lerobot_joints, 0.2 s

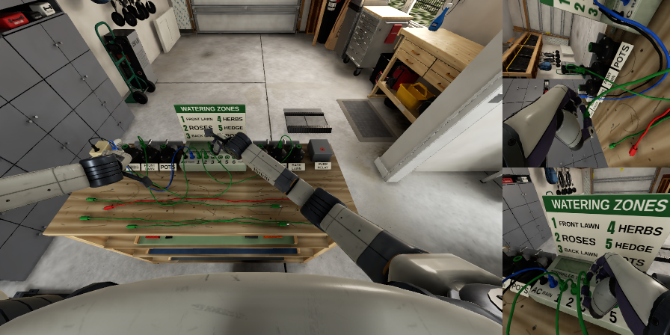R joints 43 -1 -53 72 20 -49 68, 625 176 978, 2 63 -78, 100 0 2, 3, tips 17 34 107, 18 59 108, 7 46 62, -10 44 54, -23 42 50. L joints 96 80 -123 121 20 -71 51, 475 483 1023, 0 64 -77, -100 0 0, 2, tips 18 -35 107, 18 -59 109, 7 -45 62, -10 -43 56, -22 -42 51. Torso joints 818. Base. Head 0 53. Camera 124 0 1521, 60 0 -80, 0 -100 0
{"right_j1.pos": 43.0, "right_j2.pos": -1.4, "right_j3.pos": -53.2, "right_j4.pos": 71.8, "right_j5.pos": 20.3, "right_j6.pos": -48.7, "right_j7.pos": 68.2, "right_grip.pos": 3, "right_thumb_x.pos": 17.3, "right_thumb_y.pos": 34.3, "right_thumb_z.pos": 106.5, "right_index_x.pos": 18.2, "right_index_y.pos": 58.7, "right_index_z.pos": 108.0, "right_middle_x.pos": 6.8, "right_middle_y.pos": 45.8, "right_middle_z.pos": 61.5, "right_ring_x.pos": -10.0, "right_ring_y.pos": 43.9, "right_ring_z.pos": 54.4, "right_little_x.pos": -22.7, "right_little_y.pos": 42.1, "right_little_z.pos": 49.8, "left_j1.pos": 95.6, "left_j2.pos": 80.1, "left_j3.pos": -122.5, "left_j4.pos": 121.0, "left_j5.pos": 20.2, "left_j6.pos": -71.2, "left_j7.pos": 51.4, "left_grip.pos": 2, "left_thumb_x.pos": 18.4, "left_thumb_y.pos": -34.7, "left_thumb_z.pos": 107.2, "left_index_x.pos": 18.1, "left_index_y.pos": -58.7, "left_index_z.pos": 108.8, "left_middle_x.pos": 6.5, "left_middle_y.pos": -45.5, "left_middle_z.pos": 62.2, "left_ring_x.pos": -10.4, "left_ring_y.pos": -43.4, "left_ring_z.pos": 55.6, "left_little_x.pos": -22.5, "left_little_y.pos": -42.3, "left_little_z.pos": 50.8, "t1.pos": 817.9, "forward.pos": 0.0, "left.pos": 0.0, "turn_left.pos": 0.0, "pan.pos": -0.1, "tilt.pos": 53.0}

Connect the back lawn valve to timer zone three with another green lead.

{"right_j1.pos": 42.3, "right_j2.pos": -1.6, "right_j3.pos": -53.4, "right_j4.pos": 70.8, "right_j5.pos": 19.8, "right_j6.pos": -47.3, "right_j7.pos": 68.1, "right_grip.pos": 0, "right_thumb_x.pos": 18.4, "right_thumb_y.pos": 47.6, "right_thumb_z.pos": 99.6, "right_index_x.pos": 21.3, "right_index_y.pos": 44.8, "right_index_z.pos": 99.1, "right_middle_x.pos": 6.8, "right_middle_y.pos": 45.7, "right_middle_z.pos": 61.8, "right_ring_x.pos": -10.0, "right_ring_y.pos": 43.9, "right_ring_z.pos": 55.3, "right_little_x.pos": -21.8, "right_little_y.pos": 42.6, "right_little_z.pos": 50.1, "left_j1.pos": 95.5, "left_j2.pos": 80.1, "left_j3.pos": -122.5, "left_j4.pos": 121.0, "left_j5.pos": 20.2, "left_j6.pos": -71.2, "left_j7.pos": 51.4, "left_grip.pos": 0, "left_thumb_x.pos": 19.5, "left_thumb_y.pos": -50.2, "left_thumb_z.pos": 97.7, "left_index_x.pos": 21.4, "left_index_y.pos": -42.8, "left_index_z.pos": 99.4, "left_middle_x.pos": 6.6, "left_middle_y.pos": -45.4, "left_middle_z.pos": 62.3, "left_ring_x.pos": -10.6, "left_ring_y.pos": -43.6, "left_ring_z.pos": 55.3, "left_little_x.pos": -21.4, "left_little_y.pos": -41.4, "left_little_z.pos": 50.5, "t1.pos": 817.9, "forward.pos": 0.0, "left.pos": 0.1, "turn_left.pos": 0.0, "pan.pos": 0.0, "tilt.pos": 53.0}
